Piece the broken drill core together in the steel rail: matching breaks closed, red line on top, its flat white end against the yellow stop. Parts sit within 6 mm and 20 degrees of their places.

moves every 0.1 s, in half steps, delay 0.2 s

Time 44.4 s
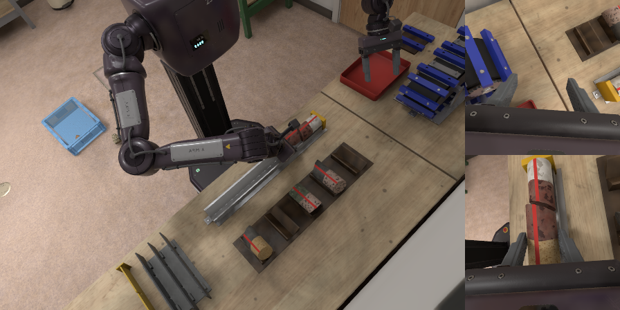C558 R503733395531579553561526425047e407669357 L578706426508582443401500487075e550639537

R507506508
R505498507
R504498505501500498521
R501498503
hold
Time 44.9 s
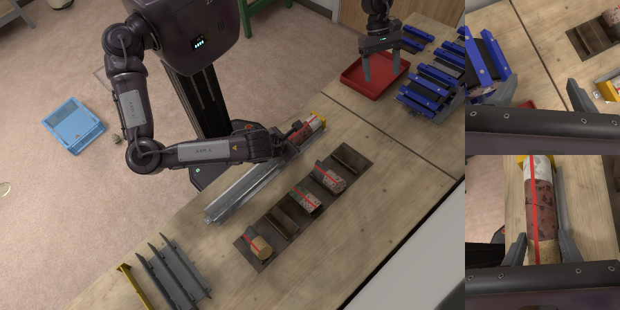C558 R505737398531579553561526425047e410672358 L578705426508582443401500487075e550639537

hold
hold
hold
hold
hold
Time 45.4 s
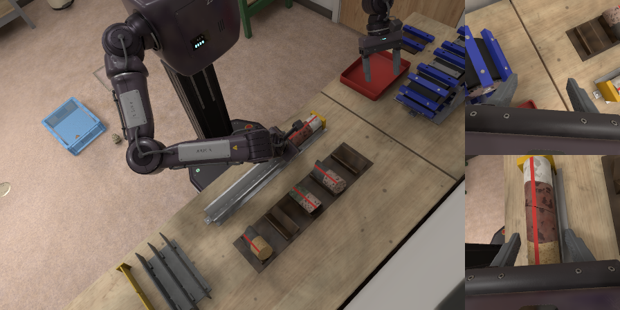C558 R506737398532579553561526425068e410672358 L578706426508582443401500487075e550639537

hold
R498464499499508502500
R498430492499518502500
R489420474497526501500
R479432455497532501500
R472456439497536501500
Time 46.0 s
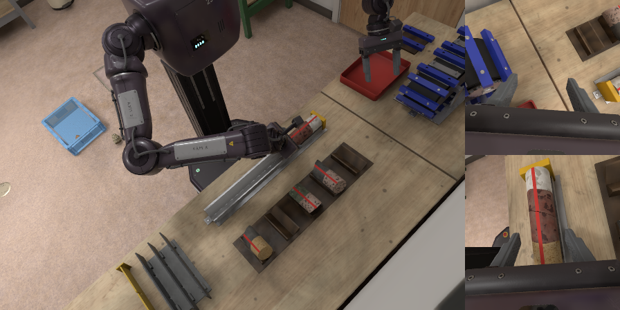C558 R506730397534579551555526421068e408670357 L579706426508582443401500487075e550639537

R470480429498536504503
R469492426498536504500
R470496429499536502500
R469498431499536502500
R468498433498536504500
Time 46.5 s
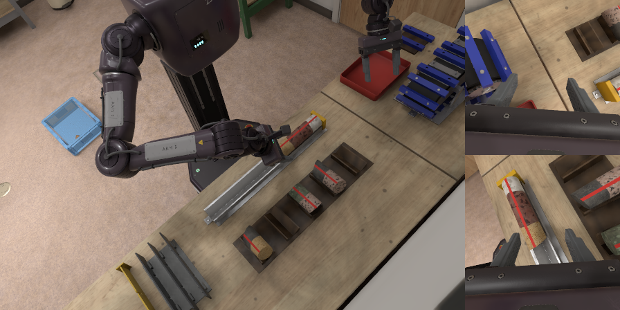C558 R499719380547581535526525407068e393665355 L578706426508582443401500487075e550639537

R470496434498534504500
R468498433499534502503
R469498431499536502500
R468498433498536504500
R467498434500536504500
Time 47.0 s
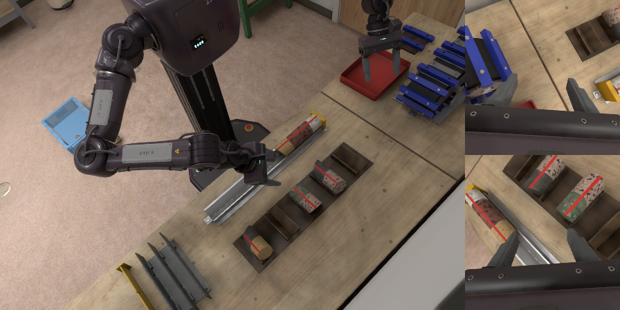C558 R491719361554583517493524403074e380662356 L578706426508582443401500487075e550639537

R468498433501536503500
R467498432500536504500
R465498431500536504500
R467496427499536502500
R465498426499536502500
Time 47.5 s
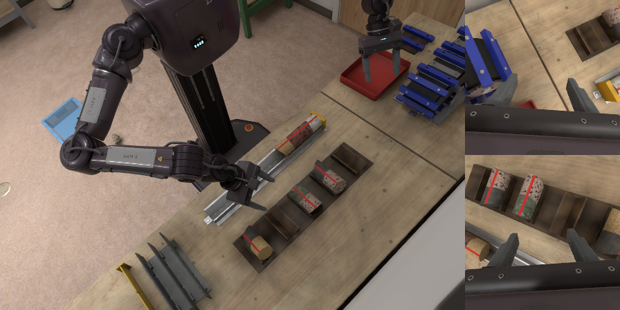C558 R483719342553585498459524412074e373660358 L578706426508582443401500487075e550639537

R461500424501534503500
R460504423501534503500
R468518437501530503500
R477532458501524503500
R488524480
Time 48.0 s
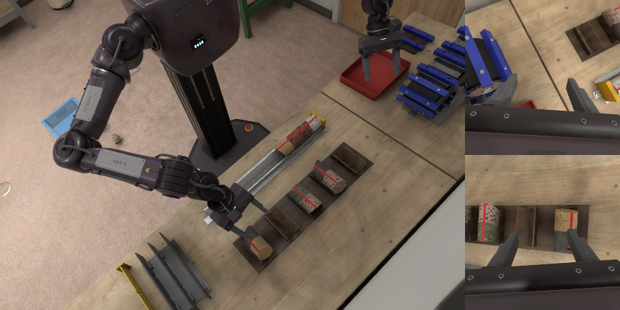C558 R473719321547586482432523430074e370658358 L578706426508582443401500487075e550639537

hold
hold
hold
R499522502
R502546501
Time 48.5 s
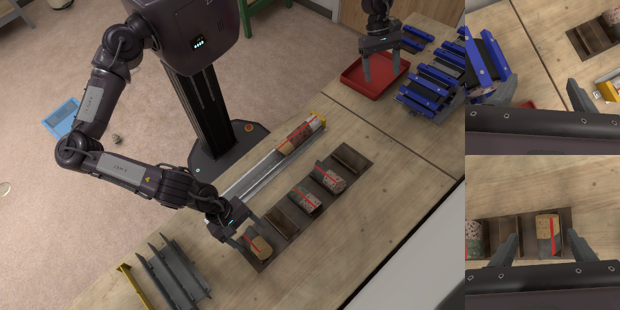C558 R471724315544587477425522438074e370659359 L578706426508582443401500487075e550639537

R503550499
R503542499
R502534501500500500500
R499528502
hold
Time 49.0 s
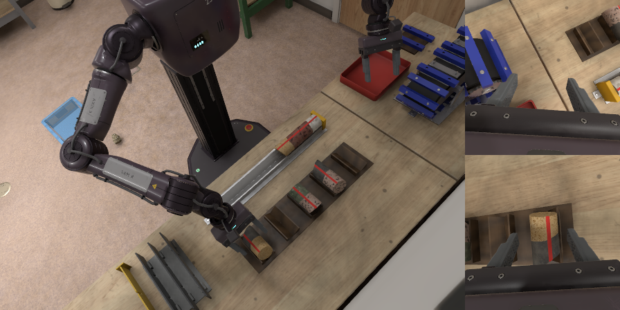C558 R472734315544587477425522438074e372662359 L578706426508582443401500487075e550639537

R499504502
hold
R499498502500500500460
hold
hold
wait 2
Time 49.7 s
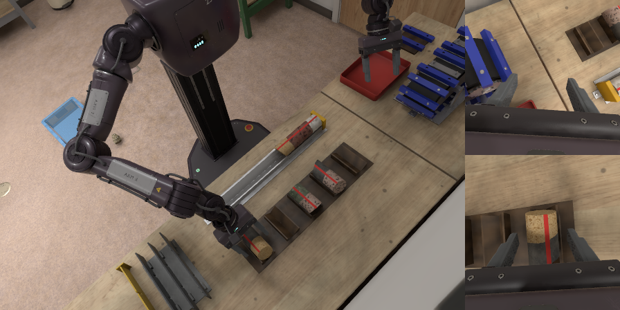C558 R472737315544587477425522438074e373664359 L578706426508582443401500487075e550639537

hold
hold
hold
hold
hold
hold
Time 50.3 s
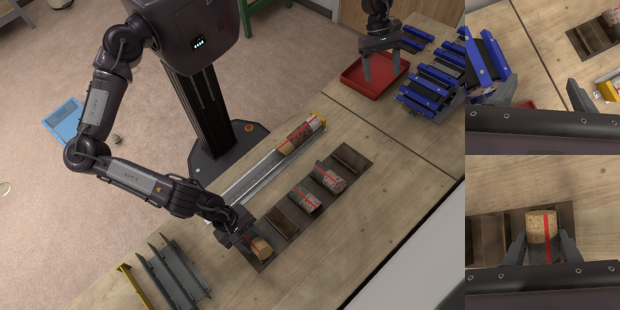C558 R472737315544587477425522438047e373664359 L578705426508582443401500487075e550639537

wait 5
R501470503497490501500
R500442504495480504500
R498430508493472505500
R494436519492468507500
R491446529492466507500
R490460540491464504500
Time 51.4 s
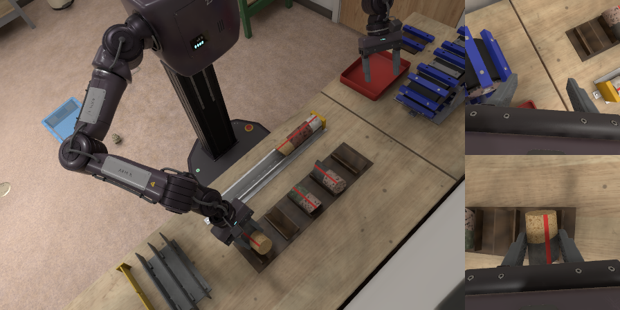C558 R472727317544588481435517426047e372660358 L578706426508582443401500487075e550639537

R487476545491464504500
R488484548491464504500
R488490548491466504500
R489496549489466503500
R492498548489464503500
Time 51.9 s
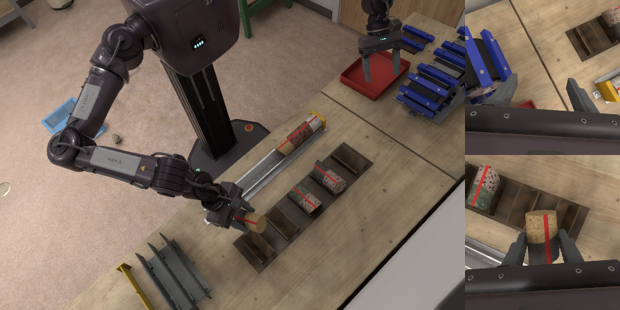C558 R469719328545589489463506407047e368655359 L578705426508582443401500487075e550639537

R496498550490464501500
R503498549490466501500
R508498548490466501500
R516498545489464499500
R522498544490464497500
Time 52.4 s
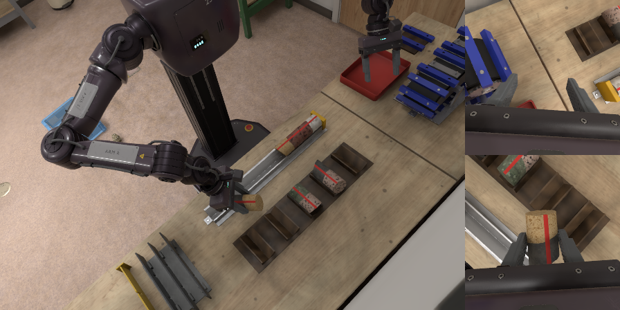C558 R468720341545589495496496400047e364654360 L578705426508582443401500487075e550639537

R525498541490466497500
R529496539490466497500
R534498539490464497500
R535498540489464496500e534506487
R537498541489466494500
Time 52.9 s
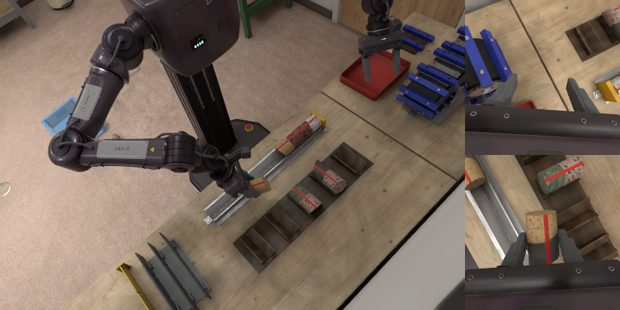C558 R475720352547588502529486405047e368656359 L578706426508582443401500487075e550639537

R539496542491466495500
R540498544491466495500
R541498543492470493500
R524496527496482495500
hold
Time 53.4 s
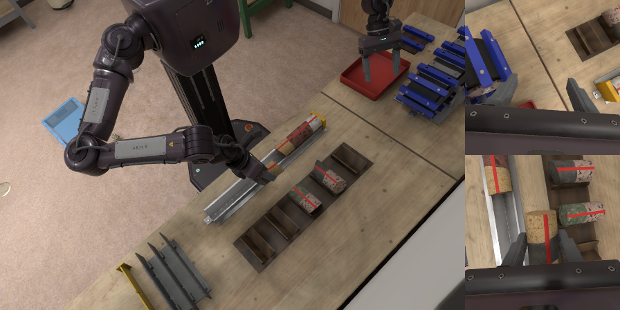C558 R487720364549587510557476422047e378659356 L578706426508582443401500487075e550639537

hold
hold
R497498501
hold
hold
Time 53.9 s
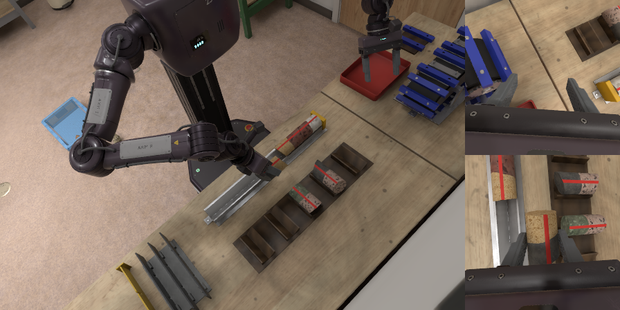C558 R489720366550586511561475425047e380660355 L578705426508582443401500487075e550639537

R497498501
hold
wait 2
R488506526
R479518552
R476530565
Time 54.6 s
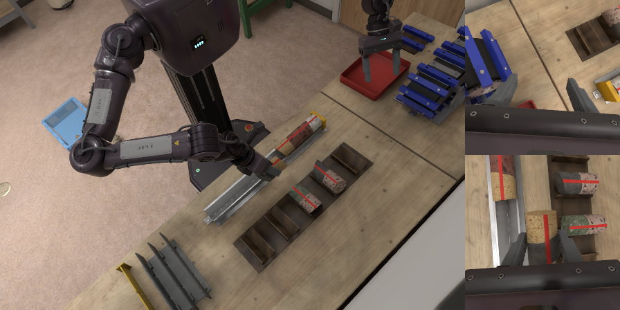C558 R489721366550586511561475425047e380660355 L578706426508582443401500487075e550639537

R483536561501498498500
R491542545
R503544529
R507540517
R507530513
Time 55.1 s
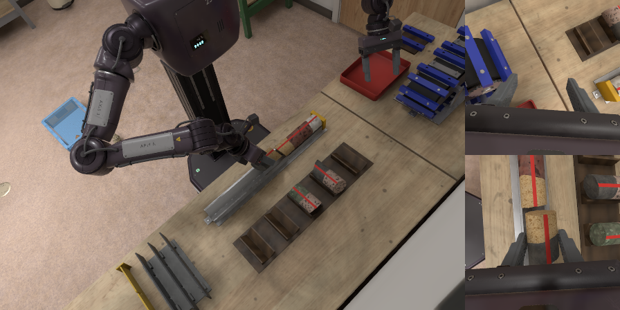C558 R485731381550586512561475425047e377664358 L578705426508582443401500487075e550639537

R508516511
R509504509
R505498507
R503498504500500500521
hold
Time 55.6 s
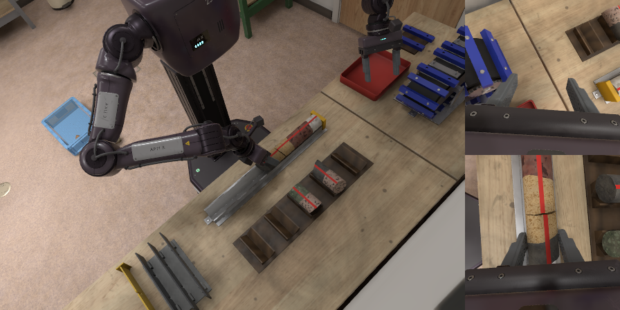C558 R488737384550586512561475425047e381669359 L578706426508582443401500487075e550639537

hold
R501498503
hold
hold
hold
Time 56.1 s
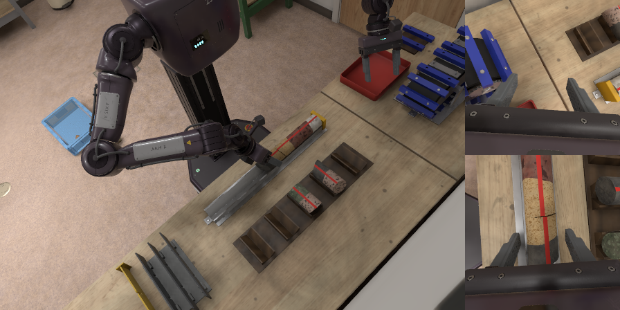C558 R489737384550586512562475425068e381669359 L578706426508582443401500487075e550639537

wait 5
R496498500
hold
hold
hold
R498462499500506500500 L476506473501494498500
R496426491503512499500 L454514446502488496500
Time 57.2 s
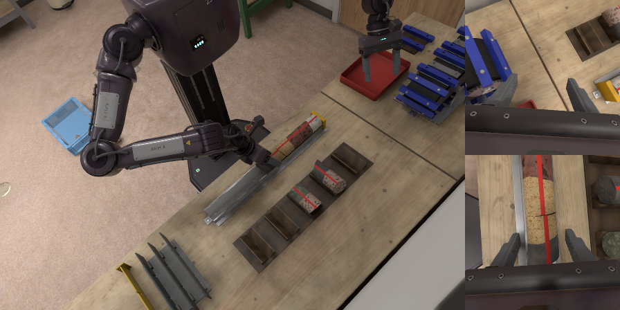C558 R488737384550586512561475425068e381669359 L578706426508582443401500487075e550639537

R487416466506520501500 L441518429504484497500
R475428441508528502503 L437520423505482496500e538514414
R469450419509532500500 L436520422505480496500e536516401
R464474407510534499504 L436520424505478496500e528518386
R462486402510534499500 L436522424506478497500e523516374
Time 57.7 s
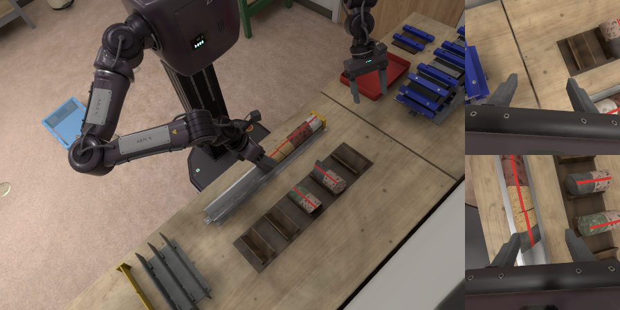C558 R485720375551586507547479414068e378662357 L566710409517583447404503474075e557642523

R462490402510534499500 L437520423506478497500
R463490405511534497500 L436520424506478497500
R465490406509536496503 L435520426506478497500
R465490406509536496500 L435520426506478497500
R465488406509534496500 L437520427505478498500
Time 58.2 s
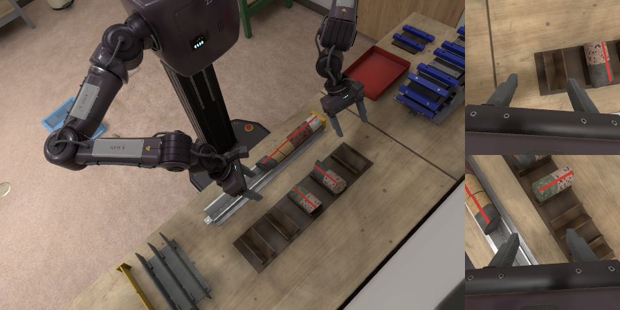C558 R476716348553585498516488402075e366655360 L549717388530585457411508455075e561646489

R464488403507534495500 L438520430504480497500e443490374
R464486403507534495500 L441520434504484497500e435462381
R464488407506532497500 L449514443503486499500e437460402
R467488414505528496500 L460510456503490499500e442480427
R473488424503524495500 L478504477
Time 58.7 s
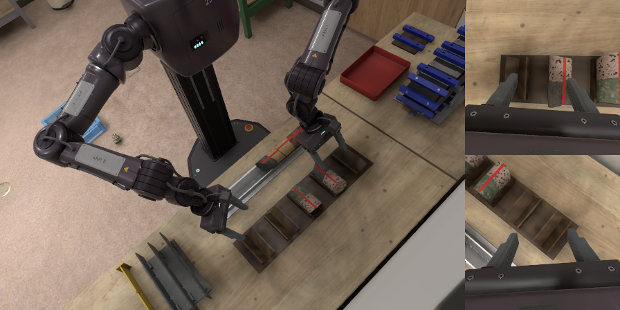C558 R466714320554583488483497402075e361651362 L532723368539586467421513440075e548645453

R478490440502518496500 L493500496500498500500
R489494469
R498496492500502500500
R497498501
hold
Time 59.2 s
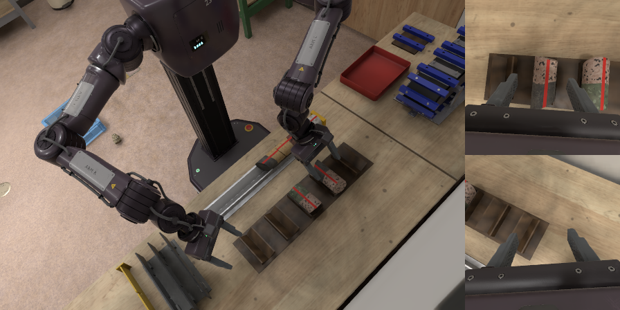C558 R460712304555582482468500405075e362651361 L529724363540587470424513437075e540642443

hold
hold
R502498505 L503500504
R503498506
L503498504
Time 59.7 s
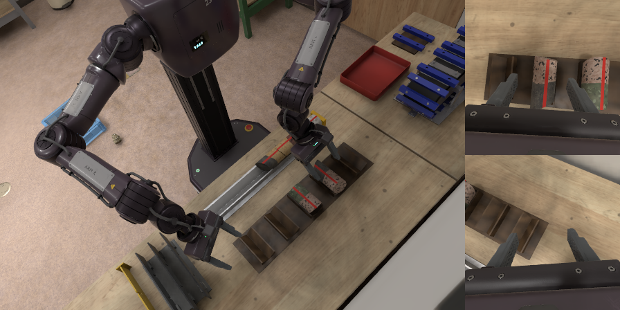C558 R460712304554582482468500405075e362651361 L528724363540587470424513437075e540642443

hold
hold
hold
L501522503499500502500
L501546503
L503552504499502502500
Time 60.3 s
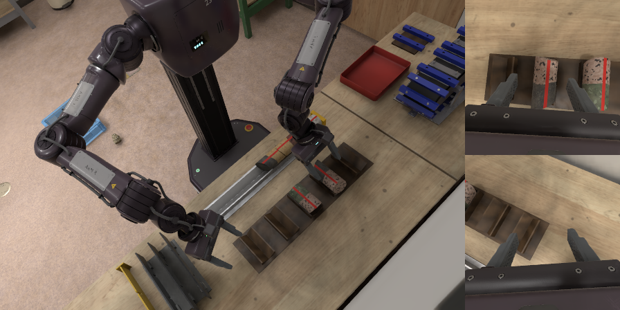C558 R460712304554582482468500405075e362651361 L529724363540587470424513437075e540642444

L501544503
L501534503497500501500
L499526502
L501514503
hold
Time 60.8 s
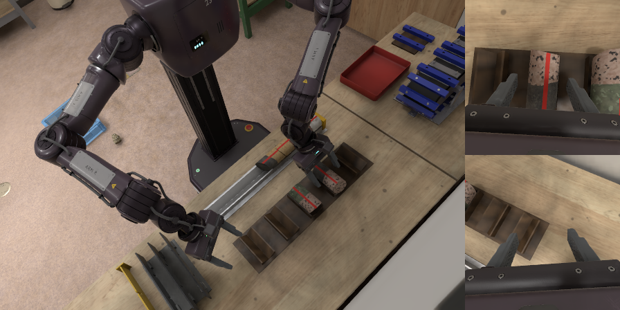C558 R460712304554582482468500405075e362651361 L529737363539587469423512437075e540648444

hold
L500498504500500500460
L501498503500500500460
L501498503500500500460
hold
L499498502500500500470
hold
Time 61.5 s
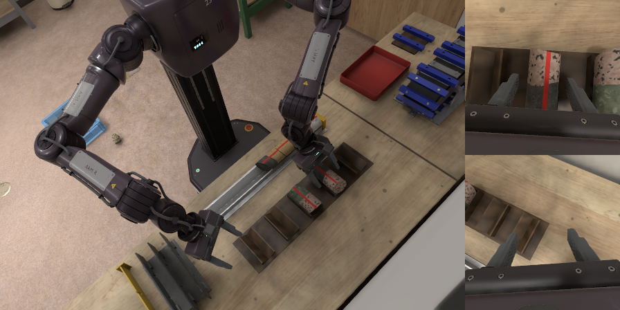C558 R460712304554582482468500405075e362651361 L529738363539587469423512437064e540649444

hold
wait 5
L499474502499510502500
L497450501499520502500
L496440500496528503500
L490444501496532503500
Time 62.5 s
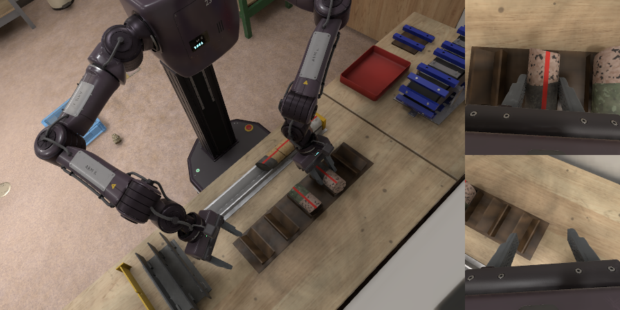C558 R460712304554582482468500405075e362651361 L529737363537587468421511440047e541649445

L488448500496534503500
L485456499498536504500
L477466501498536504500
R501498503 L468472501498534504500
L462482500500534504500
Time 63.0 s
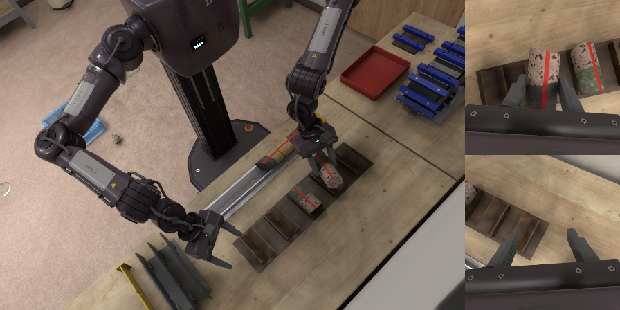C558 R460712304554582482468500405075e362651361 L526723362523587457406508466047e548640453

L460490499500536504500e504492505
L461494497498536504500e504492502
L461496492498534504500
L463496489500534504500
L463498489500534504500
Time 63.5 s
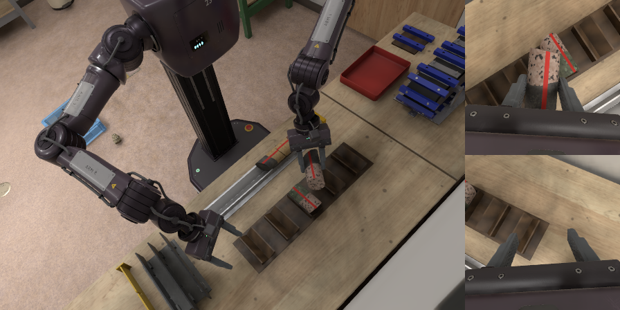C558 R460712304554582482468500405075e362651361 L516720361504588452400504499047e551637457

L464496487500534504500
L464496487500536504500
L466496484500536504500
L466498484500534504500
L466496484501534503500
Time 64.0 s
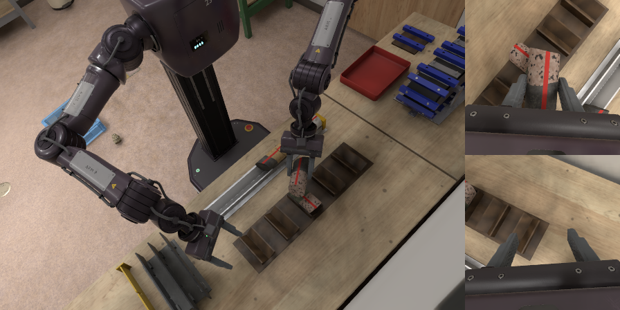C558 R460712304554582482468500405075e362651361 L506720357484588454405500532047e549638454

L464496483503534504500
L462496482503534504500
L463498480501534503500
L461498479501534503500
L461496479501532503500
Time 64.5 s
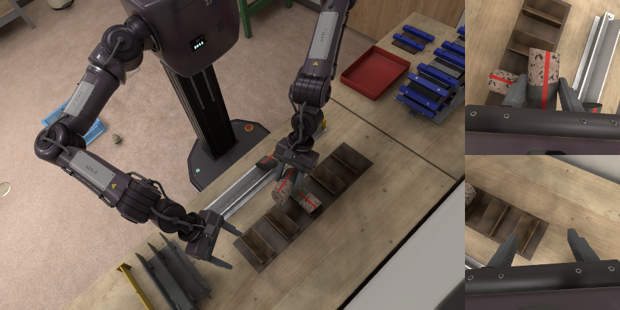C558 R460712304554582482468500405075e362651361 L496721351467588465421495562047e542637445

L474494488501520503500
hold
hold
hold
hold
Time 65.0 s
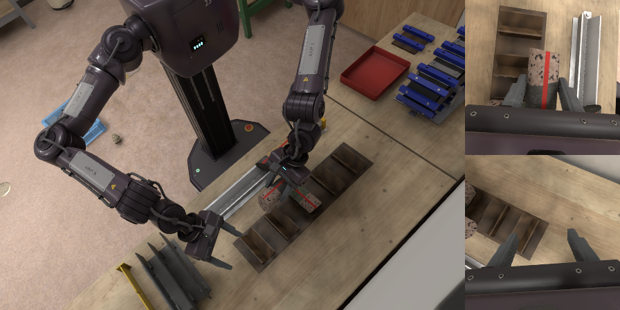C558 R460712304554582482468500405075e362651361 L488721346459587474437493577047e533637437

hold
L496496503
hold
hold
hold
